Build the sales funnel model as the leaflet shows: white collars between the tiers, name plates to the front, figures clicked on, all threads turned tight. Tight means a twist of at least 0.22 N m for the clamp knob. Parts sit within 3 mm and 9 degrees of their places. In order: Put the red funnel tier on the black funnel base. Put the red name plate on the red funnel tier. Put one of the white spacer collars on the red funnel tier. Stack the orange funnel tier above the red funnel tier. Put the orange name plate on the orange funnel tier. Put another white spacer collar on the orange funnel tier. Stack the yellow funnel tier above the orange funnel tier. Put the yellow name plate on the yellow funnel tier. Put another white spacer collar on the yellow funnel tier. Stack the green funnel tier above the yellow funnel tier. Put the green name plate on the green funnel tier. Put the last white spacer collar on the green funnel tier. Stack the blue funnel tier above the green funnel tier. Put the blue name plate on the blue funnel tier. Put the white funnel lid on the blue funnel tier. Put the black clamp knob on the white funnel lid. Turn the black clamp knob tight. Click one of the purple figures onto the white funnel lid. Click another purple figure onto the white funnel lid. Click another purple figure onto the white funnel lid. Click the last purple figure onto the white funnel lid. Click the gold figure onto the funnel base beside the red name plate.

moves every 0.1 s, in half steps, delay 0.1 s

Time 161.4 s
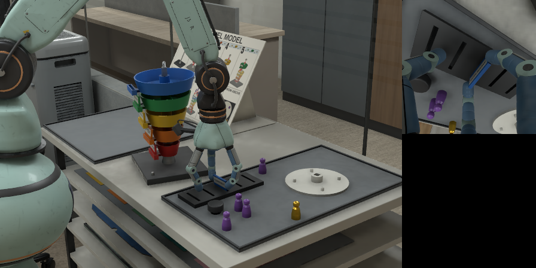C520 R505642560500600500582499557058t500457647i530517648m470516648e466501556

hold
R500484500
R499464499
R493440496
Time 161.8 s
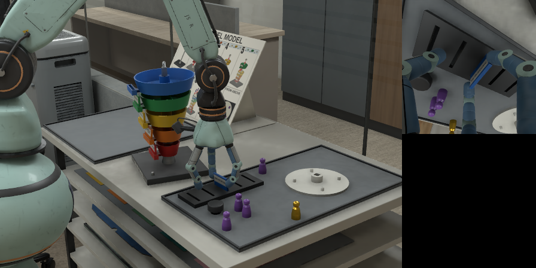C520 R505638560501600500582499557059t500457647i530518648m470518648e464499555

R480422489499502501500
R453416473499504501500
R430418459499508501500
R416420457499510504500
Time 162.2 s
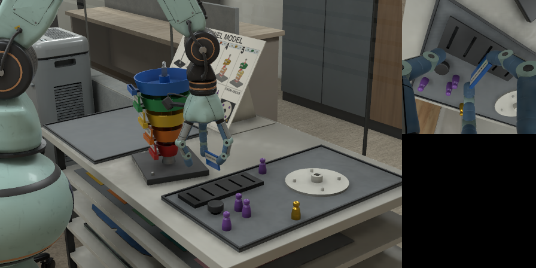C520 R496621554501600500584500555059t500457647i530518648m470518648e447486551

R411420465499510504500
R408418485499510504500
R405420505499510504500
R407422526497510506500
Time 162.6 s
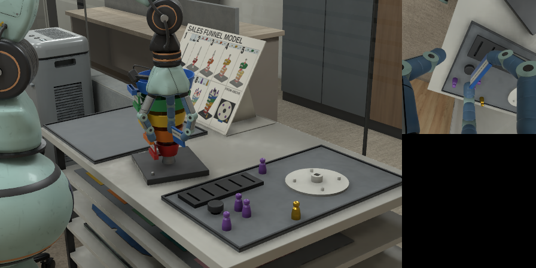C520 R476603551499600499588501548059t500457647i530518648m470518648e420475547

R410428543497508506500
R416434560499508504500
R421438574499510504500
R436448591500510506500
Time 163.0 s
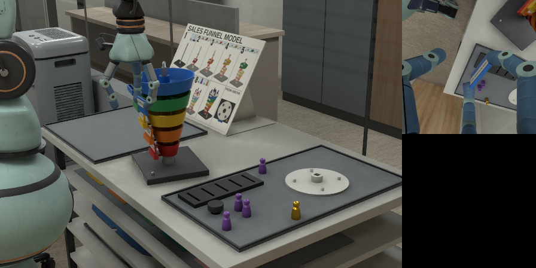C520 R458589563497600497591504542059t500457647i530518648m470518648e395473540

R455458605500510506500
R477472612500510506500
R491486612501510504500
R499496589501508504500
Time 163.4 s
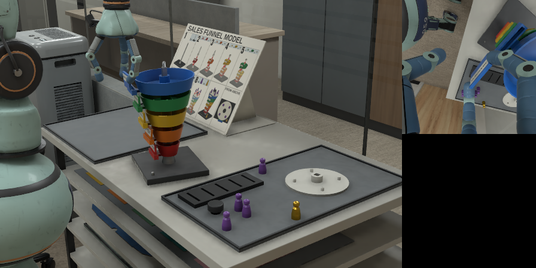C520 R451582585495600496593506535059t500457647i530518648m470518648e401473537

R503498565
R503500534
hold
R499500501
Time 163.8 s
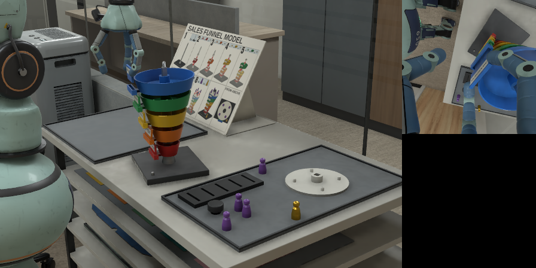C520 R452582594494600497594507534059t500457647i530518648m470518648e406473541

hold
R501502501501502501500
R501512501
R501520501503502500500
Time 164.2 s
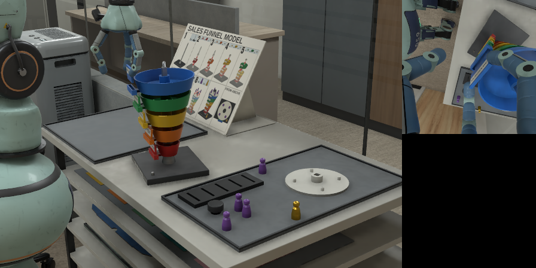C520 R452583594493600498594507533059t500457647i530518648m470518648e407473541

R501520501
R501516501
R501512501
R500512500
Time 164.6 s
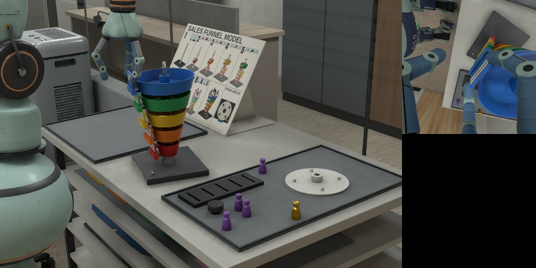C520 R452587594493600499594507532059t500457647i530518648m470518648e408473543

R500512500
R500512500
hold
R500502500
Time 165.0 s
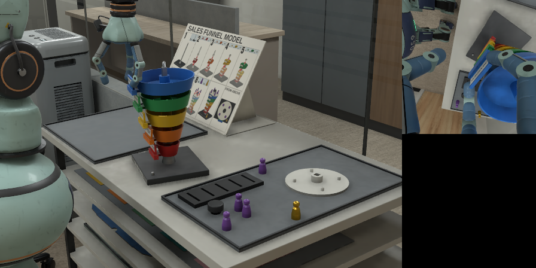C520 R452589594493600499594507532059t500457647i530518648m470518648e409473544

hold
hold
Ri508505500m490506500
Ri510506500
Ri510506500m490506500
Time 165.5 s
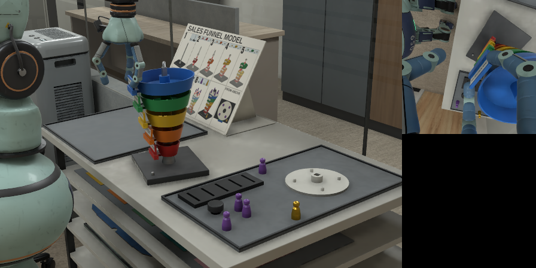C520 R452589594493600499594507532063t500457647i532520648m467520648e409473544

Ri507503500m493503500
Ri501499499m500500499
Ri498498499m502498499
Rm503498499
hold
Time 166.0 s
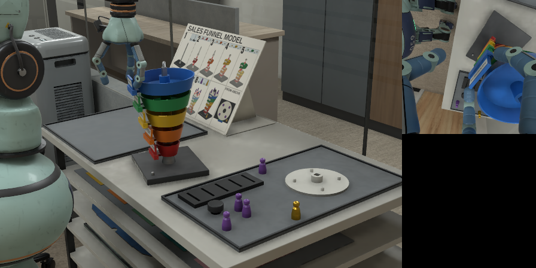C520 R452589594493600499594507532070t500457647i537522647m462522647e409473544

Ri499499499
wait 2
R484482493500502500500t500512500i490494500m510494500
R477462486500506500500
R513442482499514499500t500507500i491495500m510494500
R564432484499524499500t500509497i488493496m512493496
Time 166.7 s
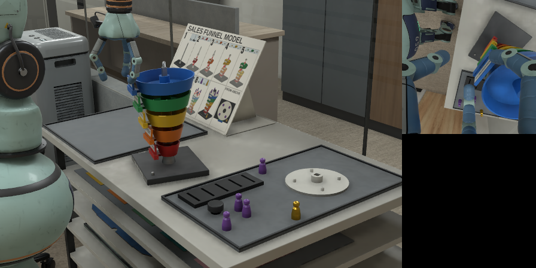C520 R450583592494600499595506529052t500467647i530517647m470518647e404473539

R599440488499532499500t500502500i498499500m503498500
R617456489499534496500t500510497i489494496m511494496
R624484488499532496500t500498502i503502502m497502502
R626510486497532497500
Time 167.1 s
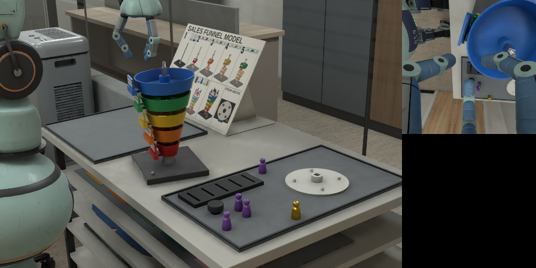C520 R471572589495600500600505507034t500474645i521512645m479512645e411473546

R624532488497528497500t500495502
R624548488499526496500t500498500
R619560488499524496500
R613566485499522496500
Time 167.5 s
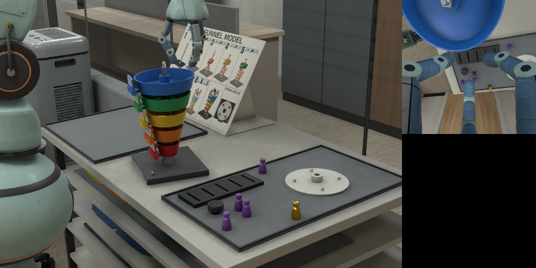C520 R497579587496600500599504486044t500470647i526515647m474515647e432479555

R609570484500520494500
R607576482500518494500
R606578481500518497500
R605580479500518497500
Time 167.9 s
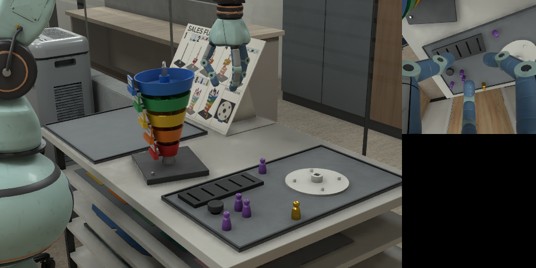C520 R521594583497600500596503472045t500470646i526515647m474515647e453491560

R602582477499516496500
R602584474499516496500
R602584471501516496500
R597582470501514496500
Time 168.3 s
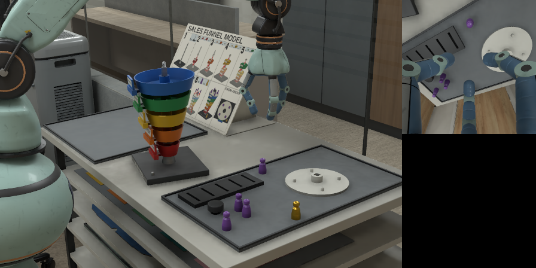C520 R542611578498600500592502460045t500470646i526515647m474515647e472509560

R593582468500514497500
R585576474500514497500
R568560480501510496500
R548542486500506497500
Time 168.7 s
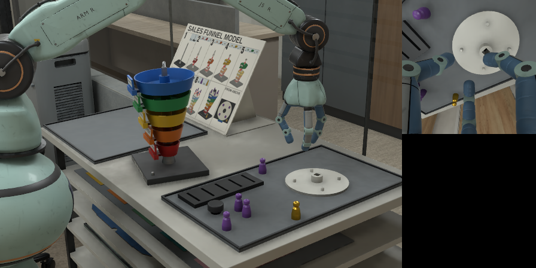C520 R561627572498600500587501451045t500470646i526515647m474515647e485530558

R525524491500504497500
hold
hold
hold
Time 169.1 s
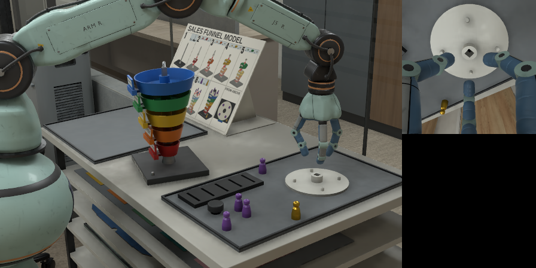C520 R566631571500600500586500449045t500470646i526515647m474515647e487534557

R500516500
R501534501
R500548503499500499500
R501550501
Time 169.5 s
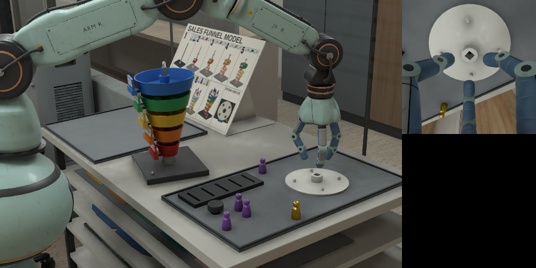C520 R566636571500600500586500449045t500470646i526515647m474515647e488538558

R500546500
R500534500
R499520499
R500506500
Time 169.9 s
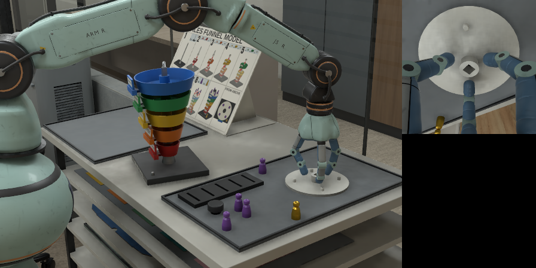C520 R566645571500600500586500449045t500470646i526515647m474515647e490542558

hold
hold
Rt500505500i496497500m505497500
hold
Ri495497500
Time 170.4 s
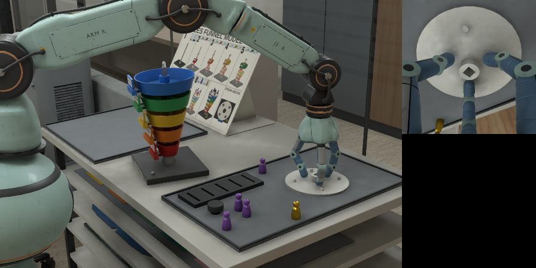C520 R566645571501600500586499449041t500472646i525514647m475514647e490542558

Rt500505500i495498500m505497500
Rt500505500i495498500m505497500
Ri495497500m505497500
Rt500505500i495497500m505497500
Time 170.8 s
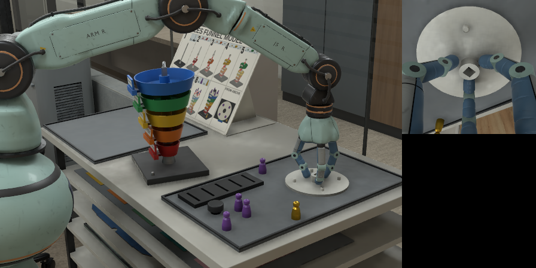C520 R566645571501600500586499449028t500478646i519511647m481511647e490542558

Rt500505500i495497500m500500499
Rt500501500i498499499m502498499
Rt500510494i485491491m516491491
Rt500520488i473484481m529483481
Rm528484482
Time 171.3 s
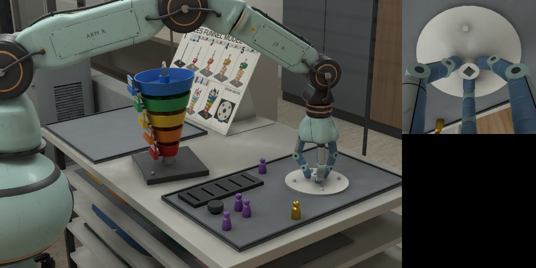C520 R566645571501600500586499449023t500480646i516509646m483510647e490542558

Rt500520490i474486483
hold
Rt500521489i473485482m527485482
Ri472485481m528484481
hold
R500484500t500522488i471484479m529483479
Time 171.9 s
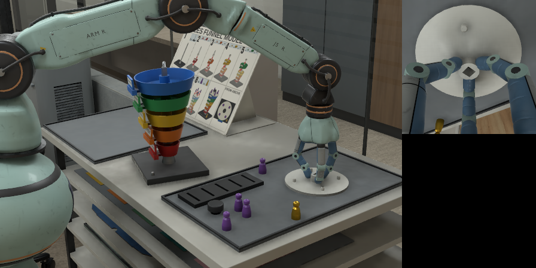C520 R566645571501600500586499449021t500481646i516509646m484509646e490542558

R500460500t500523488i470484479m530483479
R489430503t500523487i470483478m530483478
R469408509500502500500t500525486i468482476m532482476
R446394517500504500500t500527484i466481473m534480473
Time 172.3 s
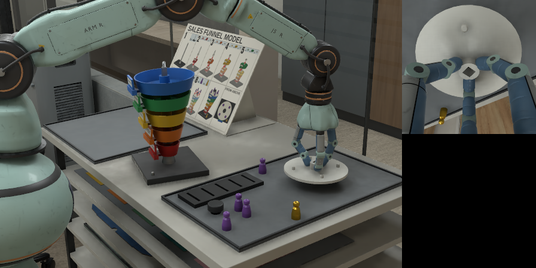C520 R564632572501600500586499448021t500481645i516509646m484510646e486531558

R427396523500506500500
R415400526499508501500t500526484
R412404526500508503500
R412404526500506503500
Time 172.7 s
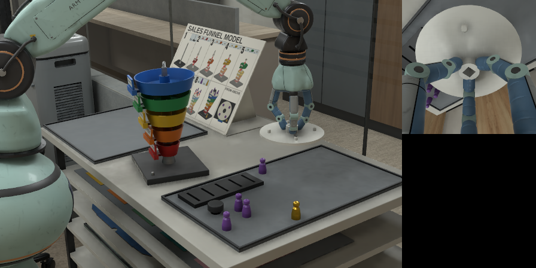C520 R547610577502600500583499444021t500482645i516509646m484510646e470507560

R411402525500506503500
R410404523500508503500
R410406523499508501500
R408406522499508501500
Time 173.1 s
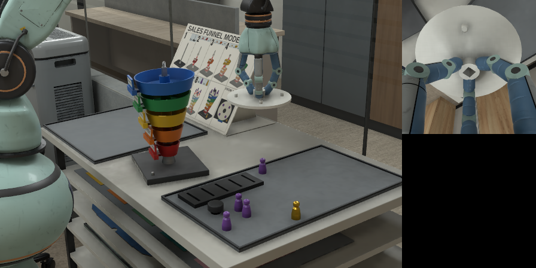C520 R528590582502600500580498440021t500482645i516509646m484510646e451490559

R405408522500510503500
R403412522500510503500
R400418525500512503500
R394430530500516503500
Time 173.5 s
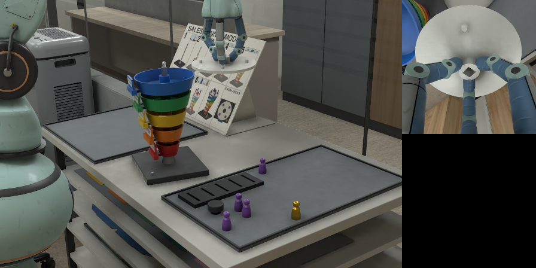C520 R507571586502600500575498434021t500482645i516509646m484510646e430479555

R389446539499522501500
R391476547499530501500
R401512554500536503500
R423536553500536503500
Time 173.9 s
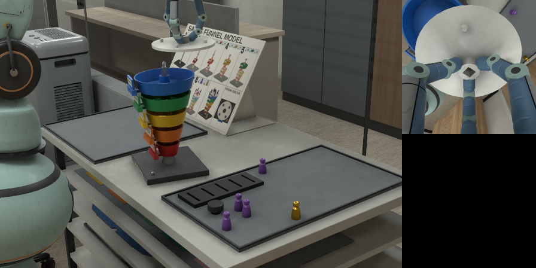C520 R484566596502600498560498420021t500482645i516509646m484510646e416475550

R447540543501530501500
R469528526501518501500
R487512510501508501500
hold
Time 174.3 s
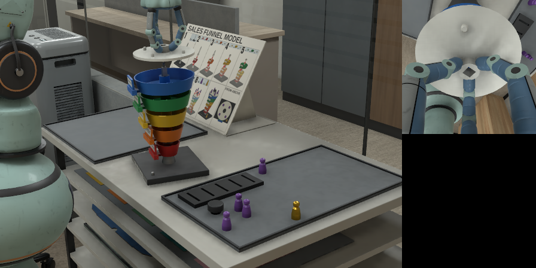C520 R476572602501600498547498412021t500482645i516509646m484510646e416475550

hold
R501516501499500501500
R500530503
R500534503
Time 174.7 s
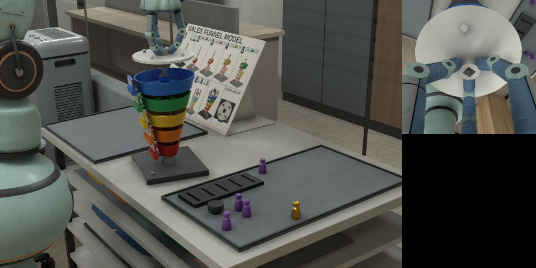C520 R476575602500600498547498412021t500482645i516509646m484510646e417475551

R500528500499500499500
R500520500
R500514500
R500512500
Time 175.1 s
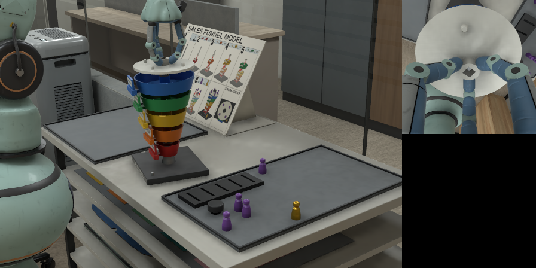C520 R476580602501600497547497412021t500482645i516509646m484510646e419476553

R500510500
hold
R500502500
hold
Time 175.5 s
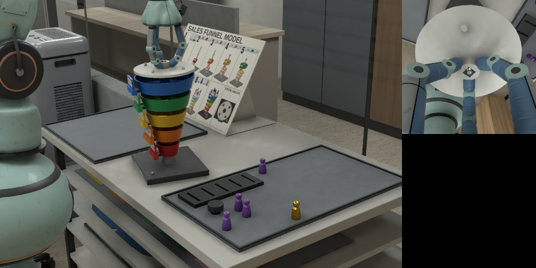C520 R476581602501600497547497412021t500482645i516509646m484510646e419476553

hold
R500506500500498500500
R500512500
R500514500
R500512500
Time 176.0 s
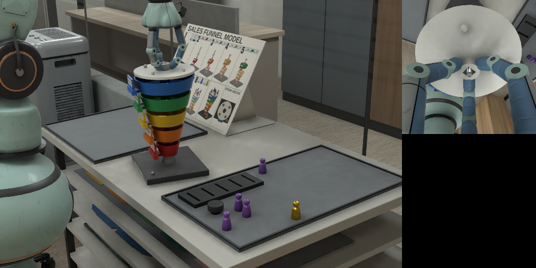C520 R476583602501600497548497412021t500482645i516509646m484510646e420476554

R500508500
hold
hold
Rt500525485i465482473
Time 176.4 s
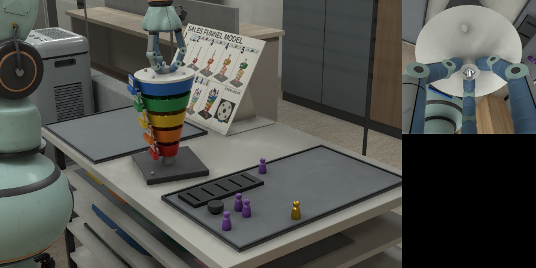C520 R476585602501600497548497412021t500482645i516509646m484510646e421476555

Rt500520490i472486482m527484482
Rt500507497i490495495m510494495
Rt500499500i501500500m499500500
Rt500497500i503501500m498501500
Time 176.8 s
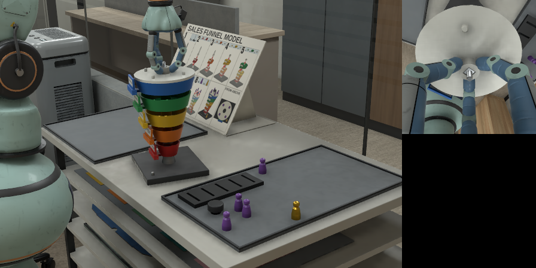C520 R476585602501600497548497412022t500481645i516510646m483510646e421476555

Rt500495500i504502500m496502500
Rt500489501i510505500m491505500
Rt500490501i509505500m491505500
Rt500494501i506503500m494503500
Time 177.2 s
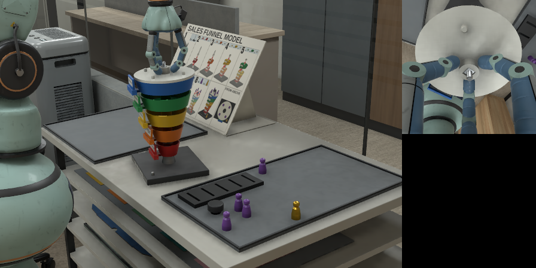C520 R476585602501600497548497412037t500473646i523513646m477513647e421476555

Rm498501500
Rt500499500
hold
Rt500498500
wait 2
R500478500t500495500i503502500m497502500
R500454494500498500500t500495501
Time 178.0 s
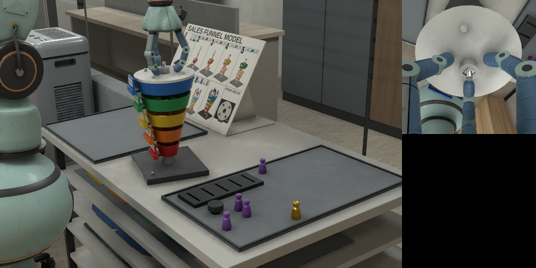C520 R476584602501600497548497412046t500469646i526515646m473515647e420476554

R494440466500488500500t500497500
R487444434499476501500t500501500
R487458405500464503500
R494482393500458503500t500501500
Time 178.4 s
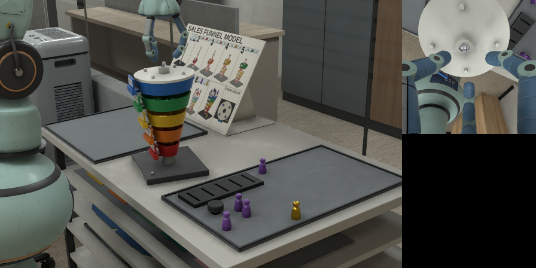C520 R475572593501600498559498419052t500465647i529517646m471517647e409473545

R512524400499456501500
R531562415499456501500
R543584428499458501500
R549592433500458500500
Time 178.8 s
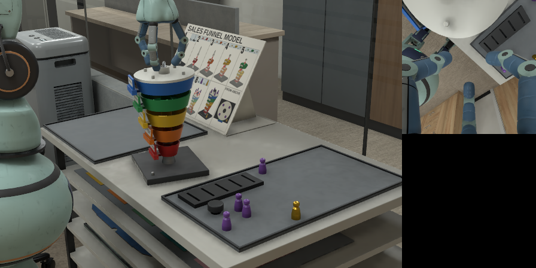C520 R478579572500600499581500442052t500466647i529517646m471517647e410473546

R548594435499458499500
R548596435499460499500
R548596435499460499500
R548594435500460500500
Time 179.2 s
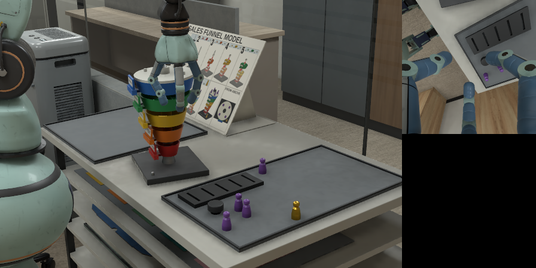C520 R489599559500600499595500469052t500466647i529517646m471517647e429478549

R548594435500460500500
R548594437500460497500
R545588440500462497500
R541582445499466499500
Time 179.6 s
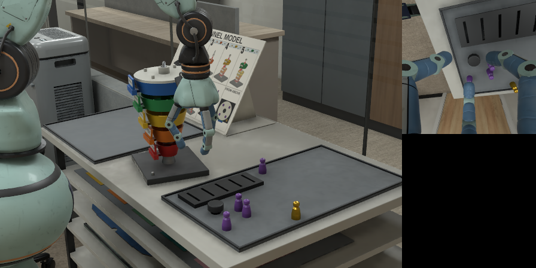C520 R499619545500600500600500498052t500466647i529517646m471517647e450487547

R532566456499474499500
R522546469499480499500
R511524483
R503508494
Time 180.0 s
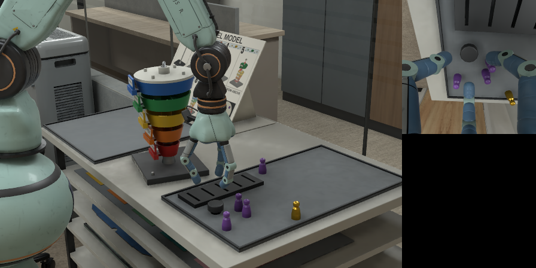C520 R505631537500600500599500516052t500466647i529517646m471517647e460494543

R500502500
hold
hold
hold
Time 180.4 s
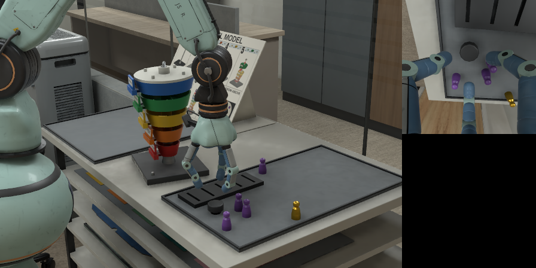C520 R505632536500600500599500516052t500466647i529517646m471517647e461494543

R500516500
R500532500
R500546500501498499500
R500552500
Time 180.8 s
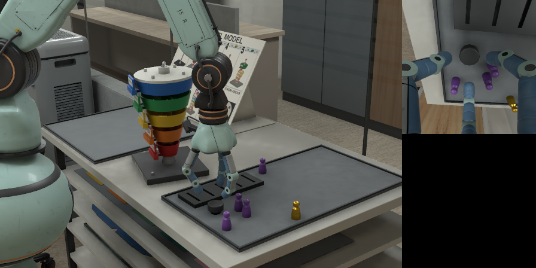C520 R505638536500600500599500517052t500466647i529517646m471517647e465498543

R500546500500500500500
R500536500
R499520501
hold
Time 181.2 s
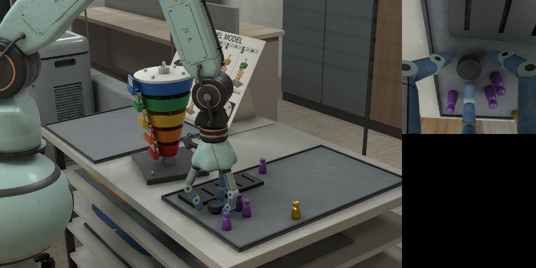C520 R505645536500600500599500517052t500466647i529517646m471517647e470503543

hold
hold
Rt500505500i496498500m504497500
hold
Rt500505500m504497500
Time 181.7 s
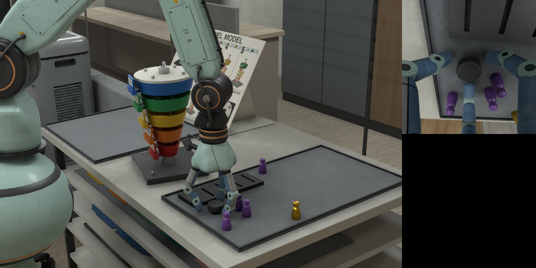C520 R505645537500600500599500517048t500468647i528516646m472516647e470503543

Rt500505500i496498500m505498500
Rt500505500i496498500m505498500
Rt500505500i496498500m505498500
Rt500505500i496498500m505497500
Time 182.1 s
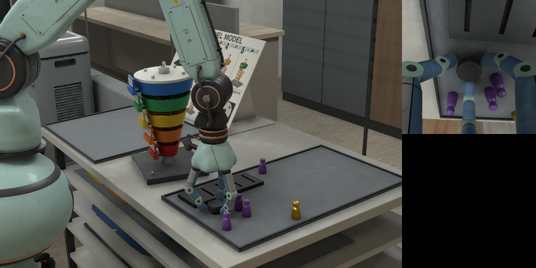C520 R505645537500600500599500517037t500474647i524514646m477513647e470503543

Rt500505500i496498500m505497500
Rt500501500i500499500m501499500
Rt500511495i487492494m514491493
Rt500522489i474484484m527484483
Rt500529483i465480475m535479473
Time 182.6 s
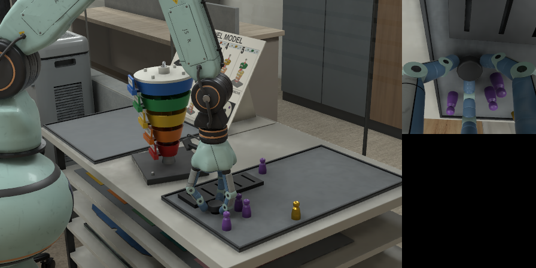C520 R505645537500600500599500517031t500477647i521512646m480512647e470503543

hold
Rt500525486i469482479m532483478
Rt500518491i475486485m526488485
hold
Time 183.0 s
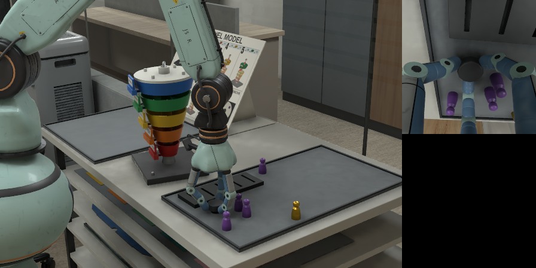C520 R505645537500600500599500517029t500479645i521512646m480510646e470503543

hold
R500476500
R499448501500496500500
R494422511500480500500
